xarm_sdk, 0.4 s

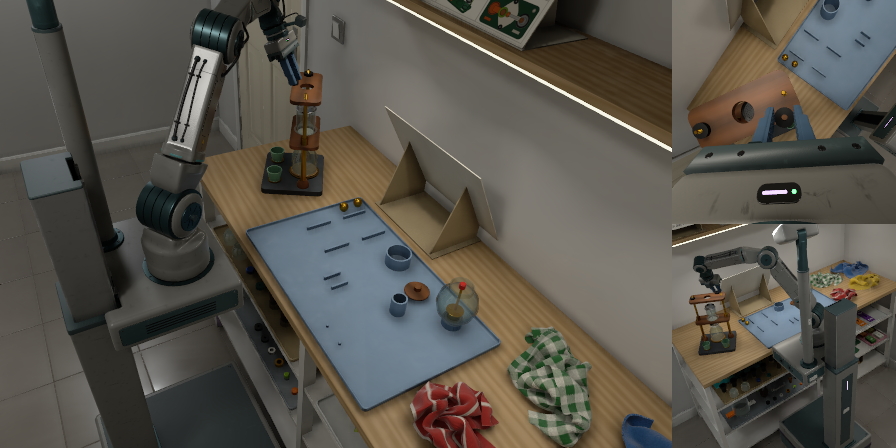R 528 322 383, 27 -33 -91, -77 -64 0, 27. Base. Camera -140 -964 1024, 43 65 -63, 86 -51 7
arm.set_servo_cartesian([527.9, 322.1, 382.5, 179.8, -24.9, -50.0])
arm.set_gripper_position(207)
base.move(0.0, 0.0, 0.0)

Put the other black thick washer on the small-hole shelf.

arm.set_servo_cartesian([531.7, 316.3, 381.1, 179.7, -24.8, -50.0])
arm.set_gripper_position(162)
